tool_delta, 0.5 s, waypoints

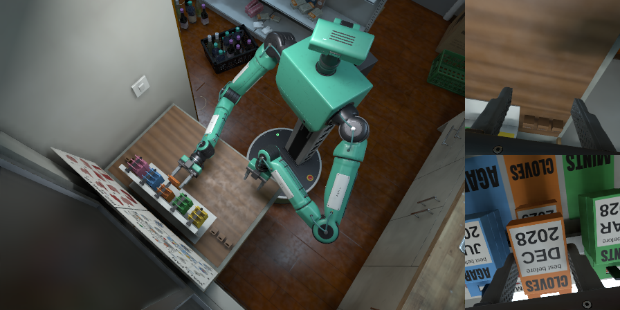R -246 1265 360, -63 1 -78, 78 1 -63, 55. L 110 1296 367, -27 91 -33, 77 0 -64, 70. Base. Camera 1441, 1 93 36, 100 -1 0

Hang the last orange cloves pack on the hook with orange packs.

R502501524500499500497 L500500500 B500500500
